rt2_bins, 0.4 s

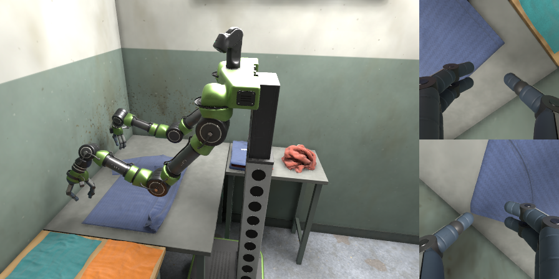R 755 -248 956, 0 0 -100, -82 57 0, 41, tips 0 -30 145, 12 28 147, -12 28 147. L 694 252 956, 0 0 -100, 76 65 0, 39, tips 0 29 145, 12 -28 147, -12 -28 147. Base. Camera -32 1111 1760, 13 -88 -46, -99 -15 2

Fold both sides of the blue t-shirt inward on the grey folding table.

0 131 129 119 128 128 130 185 128 130 128 128 126 128 128 127 128 125 129 120 128 128 118 185 128 127 128 128 130 128 128 130 128 128 128 128
